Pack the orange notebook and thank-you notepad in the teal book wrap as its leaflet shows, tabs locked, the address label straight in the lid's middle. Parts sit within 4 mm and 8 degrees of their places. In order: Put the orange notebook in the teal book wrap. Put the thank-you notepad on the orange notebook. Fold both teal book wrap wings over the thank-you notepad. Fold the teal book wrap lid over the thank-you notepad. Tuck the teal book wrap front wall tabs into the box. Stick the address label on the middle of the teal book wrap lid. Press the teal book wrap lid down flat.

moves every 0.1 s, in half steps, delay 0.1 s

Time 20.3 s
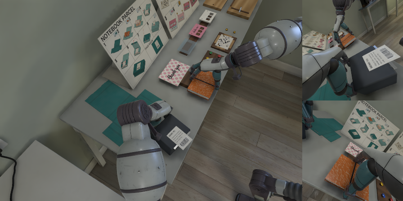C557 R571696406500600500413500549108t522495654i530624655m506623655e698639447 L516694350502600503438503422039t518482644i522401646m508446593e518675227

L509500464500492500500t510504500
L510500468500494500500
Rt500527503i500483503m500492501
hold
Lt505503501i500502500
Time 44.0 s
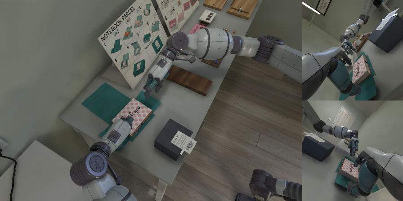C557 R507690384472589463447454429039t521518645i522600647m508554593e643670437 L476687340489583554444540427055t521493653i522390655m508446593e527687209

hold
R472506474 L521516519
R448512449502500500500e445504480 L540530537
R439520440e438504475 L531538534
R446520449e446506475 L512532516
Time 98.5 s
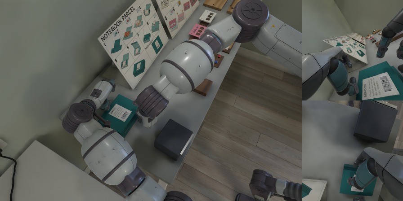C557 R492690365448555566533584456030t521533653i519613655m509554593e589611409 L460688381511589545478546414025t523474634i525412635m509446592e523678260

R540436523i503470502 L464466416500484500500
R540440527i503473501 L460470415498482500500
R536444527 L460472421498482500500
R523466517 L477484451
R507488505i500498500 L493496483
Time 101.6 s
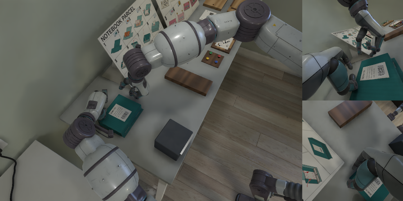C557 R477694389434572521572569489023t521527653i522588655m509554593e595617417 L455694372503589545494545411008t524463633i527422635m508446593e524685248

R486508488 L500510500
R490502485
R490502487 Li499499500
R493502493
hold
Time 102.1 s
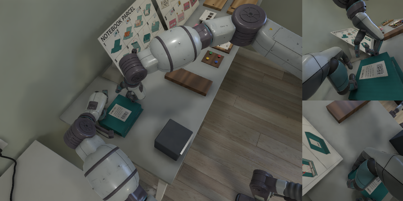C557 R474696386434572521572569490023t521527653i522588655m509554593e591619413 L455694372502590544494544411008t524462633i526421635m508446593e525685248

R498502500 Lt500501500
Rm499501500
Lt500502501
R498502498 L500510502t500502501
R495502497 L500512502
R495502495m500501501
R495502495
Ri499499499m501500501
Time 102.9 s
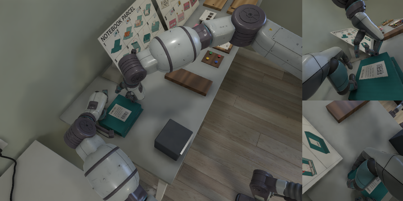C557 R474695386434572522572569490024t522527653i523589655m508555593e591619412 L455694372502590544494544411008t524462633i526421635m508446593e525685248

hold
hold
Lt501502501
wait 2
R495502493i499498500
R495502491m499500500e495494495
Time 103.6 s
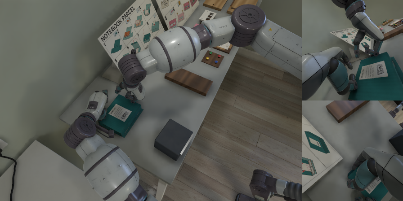C557 R474695386434572522572569490024t521527653i523589654m509554593e590619412 L455694372502590544494544410009t524462633i526421635m508446593e524685249

hold
hold
R495504497
Lt502501501
Ri498498500
hold
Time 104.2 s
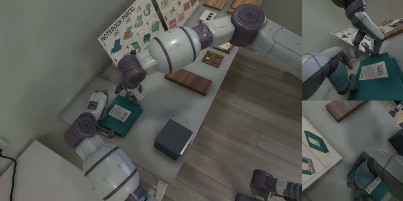C557 R474695385434572522572569490024t521527653i523589655m508554593e590618411 L455694372502590544494544410009t524462633i526421635m508446593e525685249

R498502498m501500500
R508496511i499498499 Lt502501500
R521486523 L500508500t502503500i500498500
R536466529i499500500 L497484496t501508502i499495500
R544448526i500501500m499500500e544466536 L494456489t501513502i499492500
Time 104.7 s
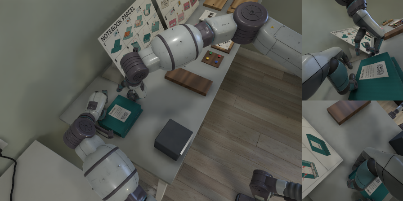C557 R477693388434572522572569490023t521527653i522587654m509554593e592618414 L454694372503590544494544410009t525462633i526420635m508446593e524685248

R547434520i500501500e545460534 L486436462t500512501i499490500
R549430515e545462532 L478436432t499509500i499491501e491490479
R548428513e544464528 L471446413t498504500e488478445
R544436514e542466524 L472458417
R528462510 L480472444
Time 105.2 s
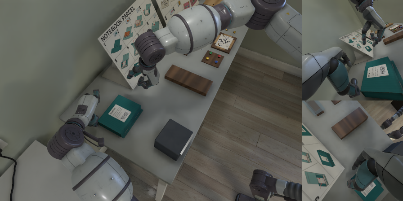C557 R488677393433571521571570490023t521527653i522588654m508554593e605608423 L450681360502589545494545411031t525477635i524408636m508446593e522681241

L495492482
hold
hold
hold
L500498498
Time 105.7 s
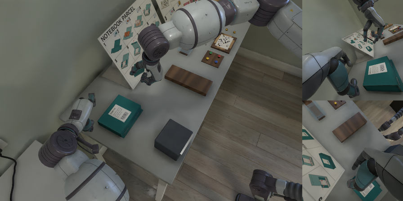C557 R492673394434572521572569490023t521527653i522588654m508554593e608606425 L448677353503589545494545411031t524477635i524407636m508446593e520678236

hold
hold
hold
hold
hold
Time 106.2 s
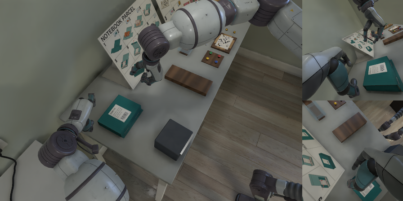C557 R492672394434572521572569490023t521527653i522588654m508554593e608606425 L448677353503589545494545411031t524477635i524407636m508446593e520678236

hold
hold
hold
hold
hold
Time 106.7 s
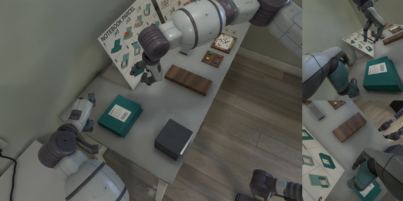C557 R492672394434572521572569490023t521527653i522588654m508554593e608606425 L448677353503589545494545411031t524477635i524407636m508446593e520678236

hold
hold
hold
hold
hold
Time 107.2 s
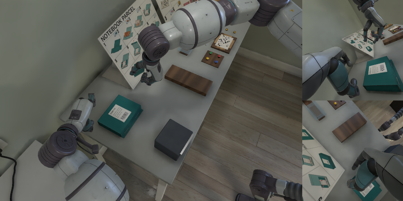C557 R492672394434572521572569490023t521527653i522588654m508554593e608606425 L448677353503589545494545411031t524477635i524407636m508446593e520678236

done
